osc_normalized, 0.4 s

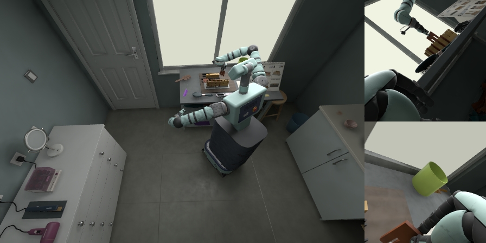R 542 -265 953, 1 -7 -100, 11 -99 8, 0, tips 13 30 105, 14 43 105, 5 38 53. L 463 296 706, 35 -60 -71, -24 68 -69, 18, tips 13 -24 105, 18 -55 105, 3 -55 106. Base. Camera -398 812 1996, 49 -28 -82, -54 -84 -4

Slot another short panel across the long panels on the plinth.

[-0.154, 0.048, -0.001, -0.001, 0.004, -0.440, 1.00, 0.000, 0.000, 0.000, 0.000, 0.000, 0.000, 0.000, 0.000, 0.000, 0.000, 0.000, 0.000, 0.000, 0.000, 0.000, 0.55, 0.000, 0.000, 0.000, 0.000, 0.000, 0.000, 0.000, 0.000, 0.000, 0.000, 0.000, 0.000]
